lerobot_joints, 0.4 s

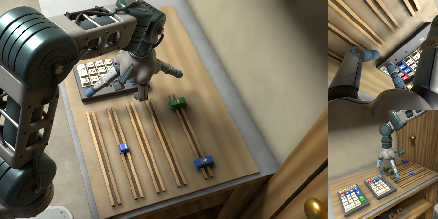R joints 0 -44 14 107 -11 55 -51, 472 289 71, -3 12 -99, -23 96 13, 31, tips 0 -25 158, 124 0 139, 0 25 158, -124 0 138. Torso joints 529. Camera 406 -336 865, 14 56 -82, 99 -10 10
{"j1.pos": 0.3, "j2.pos": -43.5, "j3.pos": 13.8, "j4.pos": 107.1, "j5.pos": -10.9, "j6.pos": 54.8, "j7.pos": -51.1, "grip.pos": 19, "thumb_x.pos": 0.0, "thumb_y.pos": -24.9, "thumb_z.pos": 157.9, "index_x.pos": 123.6, "index_y.pos": 0.0, "index_z.pos": 138.5, "middle_x.pos": 0.0, "middle_y.pos": 25.0, "middle_z.pos": 157.8, "ring_x.pos": -123.6, "ring_y.pos": 0.0, "ring_z.pos": 138.5, "t1.pos": 528.5}

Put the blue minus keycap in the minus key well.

{"j1.pos": 7.8, "j2.pos": -48.6, "j3.pos": 2.6, "j4.pos": 120.7, "j5.pos": -4.8, "j6.pos": 55.2, "j7.pos": -58.7, "grip.pos": 20, "thumb_x.pos": 0.0, "thumb_y.pos": -24.9, "thumb_z.pos": 157.8, "index_x.pos": 123.7, "index_y.pos": 0.0, "index_z.pos": 138.7, "middle_x.pos": 0.0, "middle_y.pos": 24.8, "middle_z.pos": 157.8, "ring_x.pos": -123.3, "ring_y.pos": 0.0, "ring_z.pos": 138.9, "t1.pos": 528.8}
